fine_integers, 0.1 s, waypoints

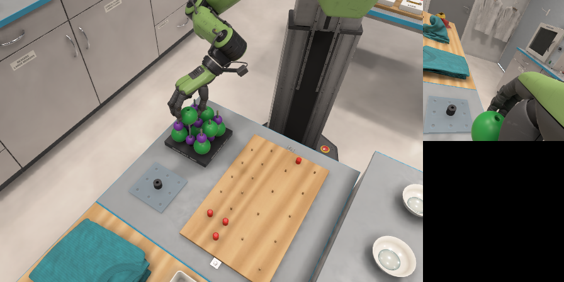R 430 -404 152, 28 -12 -95, 53 -81 26, 45, tips 15 17 124, 24 76 125, 7 76 125, -10 43 56. Base. Camera 1052 -234 843, -61 -10 -79, -16 99 0
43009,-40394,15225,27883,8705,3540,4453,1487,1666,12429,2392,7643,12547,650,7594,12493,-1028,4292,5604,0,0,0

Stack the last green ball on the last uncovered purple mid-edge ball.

42991,-40494,14185,27717,9267,3723,3021,1614,3433,12130,2297,6838,12448,646,6907,12310,-1024,4211,5655,0,-2,5
